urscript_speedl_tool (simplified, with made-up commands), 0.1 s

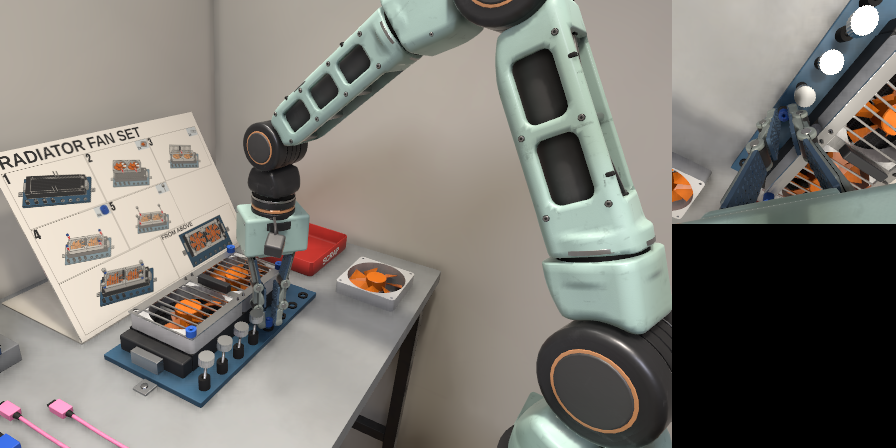R -67 464 647, 0 100 0, -91 0 -41, 13. Base. Camera 505, 4 42 91, 100 -9 0

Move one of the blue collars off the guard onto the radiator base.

speedl(in_tool([0.007, -0.007, 0.006, 0.00, 0.00, 0.00]), a=5)
rq_move(239)
set_base([0.000, 0.000, 0.00])
